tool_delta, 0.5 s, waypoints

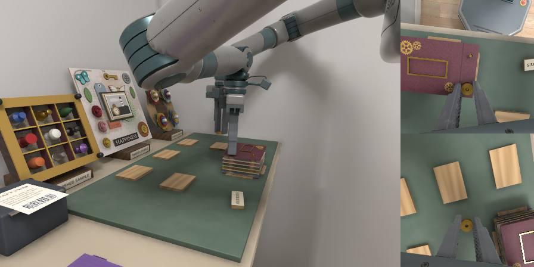R 84 191 920, -1 100 0, 72 0 -69, 23. L 101 207 717, 0 100 0, -11 0 -99, 22. Base. Camera 295, 1 22 98, 100 -3 0

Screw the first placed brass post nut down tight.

R501501499500500501491 L501500499500500649492 B500501500
